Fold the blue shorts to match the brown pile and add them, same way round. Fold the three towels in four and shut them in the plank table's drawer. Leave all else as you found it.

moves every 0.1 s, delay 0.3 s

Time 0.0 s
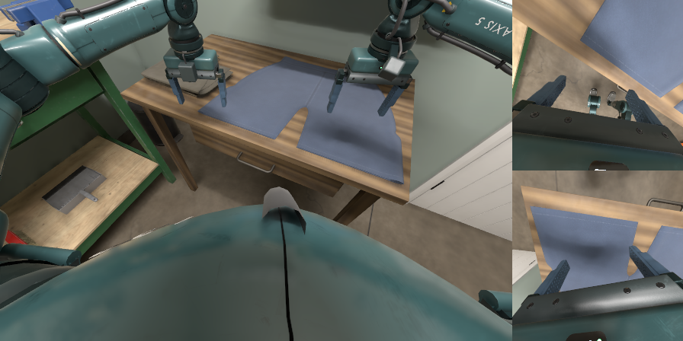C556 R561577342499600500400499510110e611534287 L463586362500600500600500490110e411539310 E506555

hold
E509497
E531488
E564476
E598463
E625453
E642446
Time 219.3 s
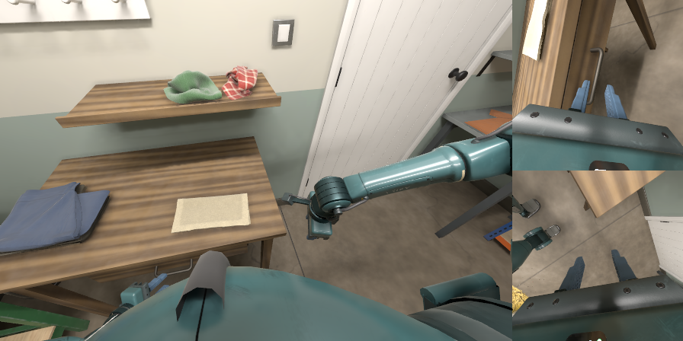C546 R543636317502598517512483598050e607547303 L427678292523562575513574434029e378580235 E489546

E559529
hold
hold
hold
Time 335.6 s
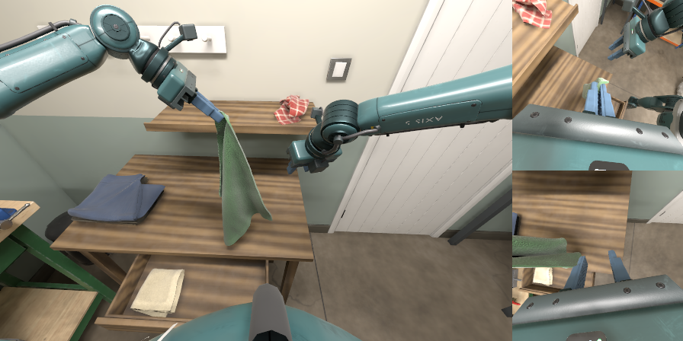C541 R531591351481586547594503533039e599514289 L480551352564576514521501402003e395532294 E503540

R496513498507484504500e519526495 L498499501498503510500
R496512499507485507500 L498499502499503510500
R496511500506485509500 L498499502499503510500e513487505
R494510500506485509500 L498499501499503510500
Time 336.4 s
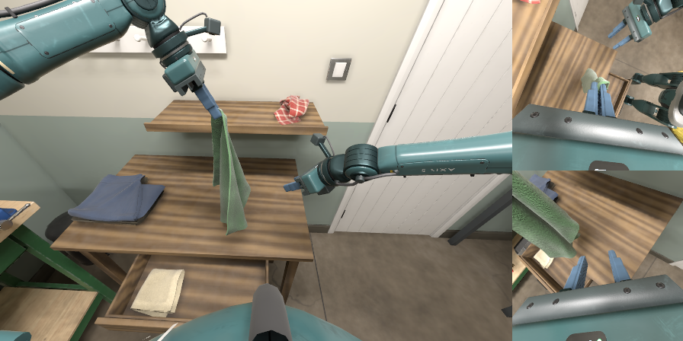C541 R527602350446570547569505572039e611532285 L478550354540591506513501401003e406523299 E503540

R493505500506488508500 L499498501499502508500
R493505500506488508500 L499499501499503508500
R494505500506488508500 L499500501499503508500
R494504500506488508500 L499500501499502507500
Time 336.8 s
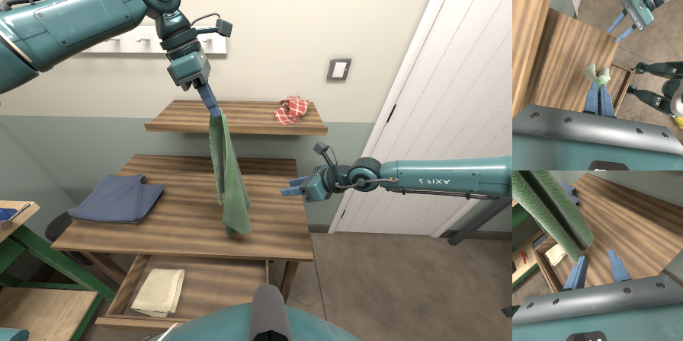C541 R524606350430559541554506584039e615545283 L478551354529596504510501401003e412520301 E503540

R494503500506489507500 L499500501499502507500
R494502500505490507500 L500500501499502506500
R495501500505491506500 L500500501500502506500
R495501500505491506500 L500500501500502506500
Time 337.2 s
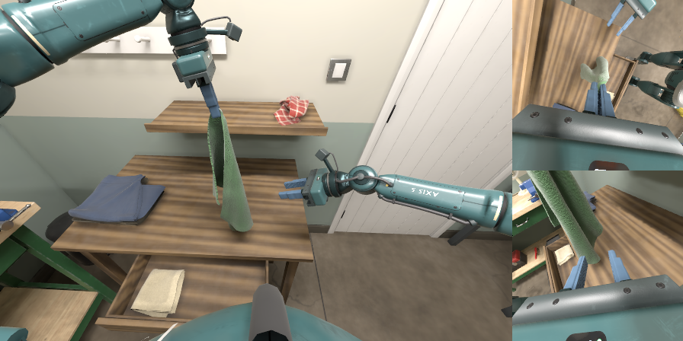C541 R522608350418548533539504592039e616564279 L477551355518598502507500400003e417518303 E503540

R495500501504492505500 L500500500499502505500
R497500501502495503500 L500500500499501503500
hold
hold
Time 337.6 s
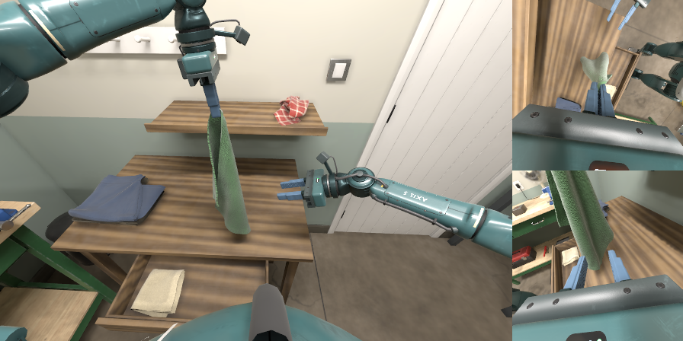C541 R520608350411539525527501596039e612573278 L478551355510599500504500400003e421516304 E503540

L500499500
hold
hold
hold
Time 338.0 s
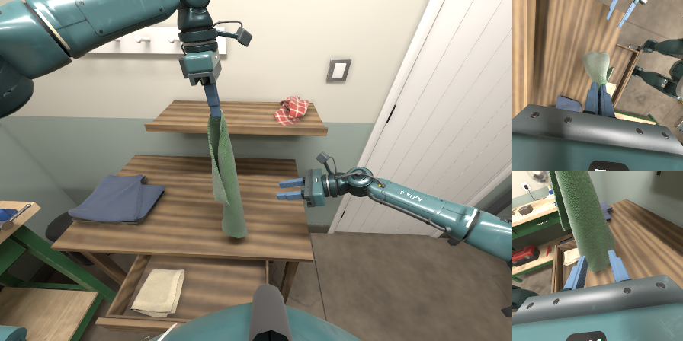C541 R520608350410538523525500597039e612573278 L478551355509600500504500400003e422516304 E503540

hold
hold
hold
hold
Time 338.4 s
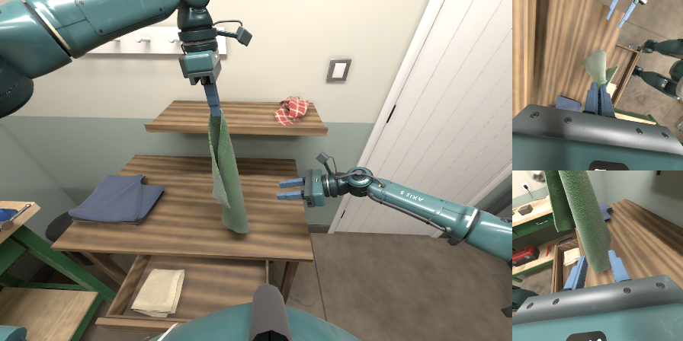C541 R520608350410538523525500597039e612573278 L478551355509600500504500400003e422516304 E503540

hold
hold
hold
hold
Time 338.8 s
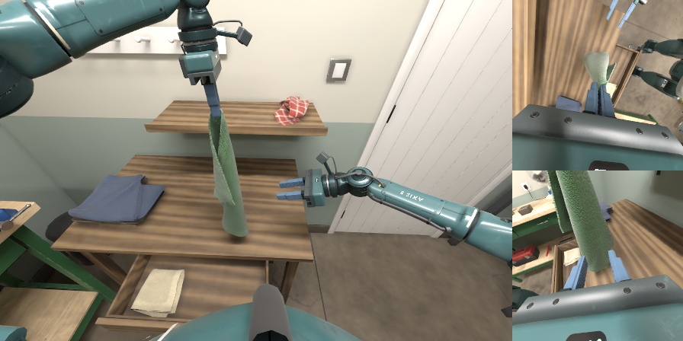C541 R520608350410538523525500597039e612573278 L478551355509600500504500400003e422516304 E503540

hold
hold
hold
hold
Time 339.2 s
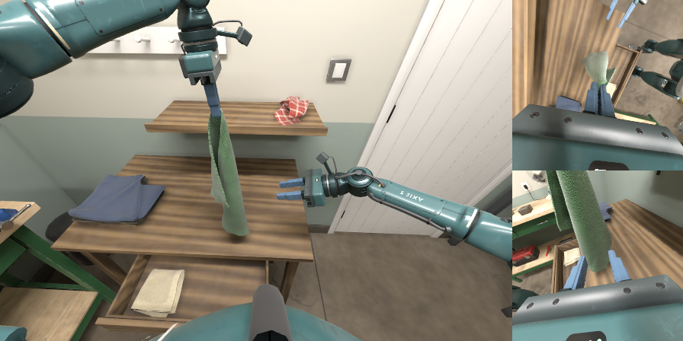C541 R520608350410538523525500597039e612573278 L478551355509600500504500400003e422516304 E503540

hold
hold
hold
hold
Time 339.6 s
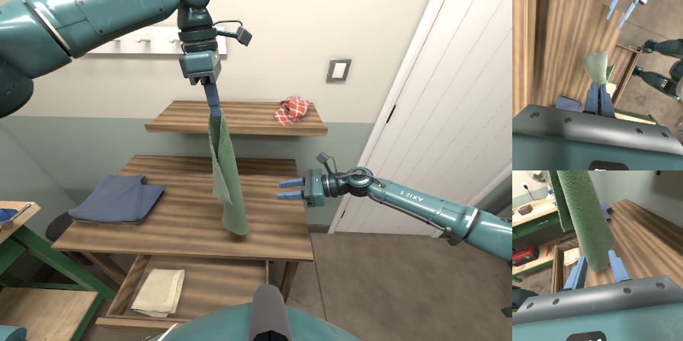C541 R520608350410538523525500597039e612573278 L478551355509600500504500400003e422516304 E503540

hold
hold
hold
hold
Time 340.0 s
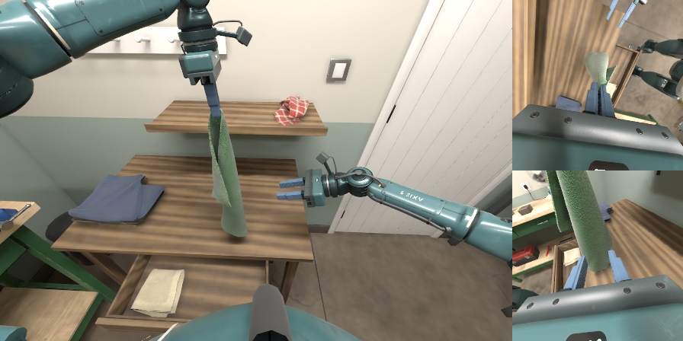C541 R520608350410538523525500597039e612573278 L478551355509600500504500400003e422516304 E503540

hold
hold
hold
hold
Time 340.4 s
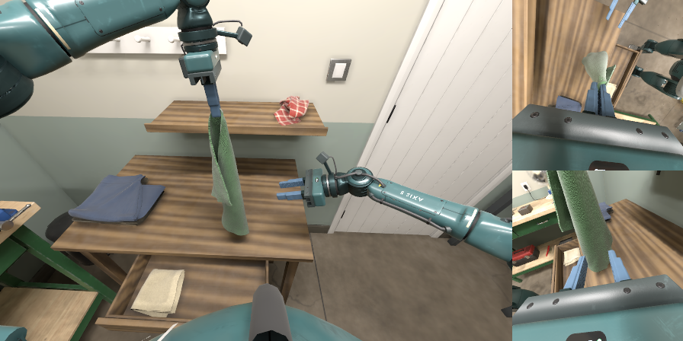C541 R520608350410538523525500597039e612573278 L478551355509600500504500400003e422516304 E503540

hold
hold
hold
hold
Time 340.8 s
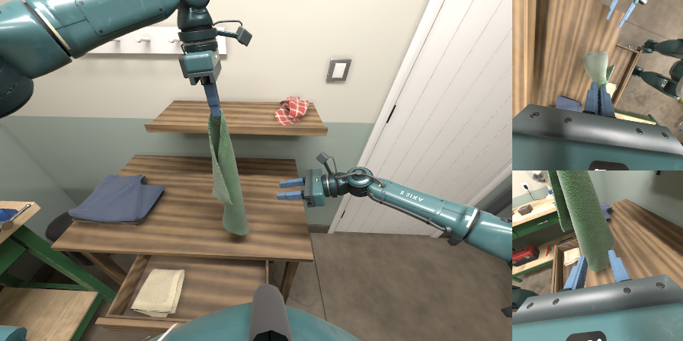C541 R520608350410538523525500597039e612573278 L478551355509600500504500400003e422516304 E503540

hold
hold
hold
hold
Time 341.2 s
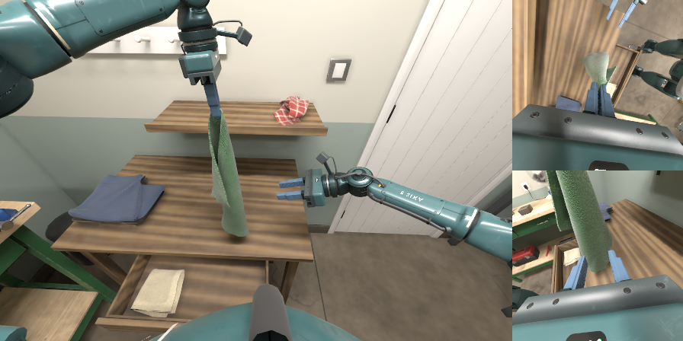C541 R520608350410538523525500597039e612573278 L478551355509600500504500400003e422516304 E503540

hold
hold
hold
hold
